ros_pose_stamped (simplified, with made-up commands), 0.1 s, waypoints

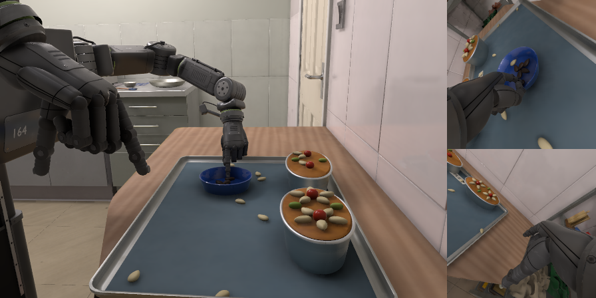R 418 -309 1166, 0 0 -100, 99 13 0, 61, tips 12 -11 103, 13 89 104, 5 36 62, -8 33 55, -18 33 50. L 438 306 960, -6 18 -98, -29 94 19, 0, tips 27 -65 79, 24 -93 102, 4 -33 54, -8 -32 49, -19 -32 46. Base. Camera 607 -600 1273, -19 94 -28, 98 19 -2
right_pose: {position: {x: 0.4182, y: -0.3087, z: 1.1658}, orientation: {x: 0.661, y: 0.750, z: 0.001, w: 0.000}}
right_gripper: {position: 0.0608}
right_thumb: {thumb_x: 0.0125, thumb_y: -0.0106, thumb_z: 0.1031}
right_index: {index_x: 0.0131, index_y: 0.0891, index_z: 0.1038}
right_middle: {middle_x: 0.0052, middle_y: 0.0363, middle_z: 0.0620}
right_ring: {ring_x: -0.0082, ring_y: 0.0332, ring_z: 0.0551}
right_little: {little_x: -0.0181, little_y: 0.0331, little_z: 0.0496}
left_pose: {position: {x: 0.4378, y: 0.3064, z: 0.9601}, orientation: {x: 0.149, y: -0.984, z: -0.096, w: 0.014}}
left_gripper: {position: 0.0000}
left_thumb: {thumb_x: 0.0270, thumb_y: -0.0652, thumb_z: 0.0795}
left_index: {index_x: 0.0238, index_y: -0.0932, index_z: 0.1021}
left_middle: {middle_x: 0.0044, middle_y: -0.0333, middle_z: 0.0539}
left_ring: {ring_x: -0.0085, ring_y: -0.0317, ring_z: 0.0491}
left_little: {little_x: -0.0186, little_y: -0.0318, little_z: 0.0460}
base: {forward: 0.0000, left: 0.0000, turn_left: 0.000}

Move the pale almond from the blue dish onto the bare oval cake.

right_pose: {position: {x: 0.4185, y: -0.3090, z: 1.1656}, orientation: {x: 0.658, y: 0.753, z: 0.001, w: -0.003}}
right_gripper: {position: 0.0607}
right_thumb: {thumb_x: 0.0125, thumb_y: -0.0101, thumb_z: 0.1035}
right_index: {index_x: 0.0133, index_y: 0.0885, index_z: 0.1039}
right_middle: {middle_x: 0.0052, middle_y: 0.0363, middle_z: 0.0622}
right_little: {little_x: -0.0174, little_y: 0.0331, little_z: 0.0486}
left_pose: {position: {x: 0.4235, y: 0.3066, z: 0.9596}, orientation: {x: 0.147, y: -0.984, z: -0.100, w: 0.015}}
left_thumb: {thumb_x: 0.0279, thumb_y: -0.0655, thumb_z: 0.0799}
left_index: {index_x: 0.0245, index_y: -0.0919, index_z: 0.1015}
left_middle: {middle_x: 0.0044, middle_y: -0.0333, middle_z: 0.0538}
left_ring: {ring_x: -0.0085, ring_y: -0.0317, ring_z: 0.0490}
left_little: {little_x: -0.0184, little_y: -0.0318, little_z: 0.0461}
base: {forward: 0.0003, left: -0.0001, turn_left: 0.000}
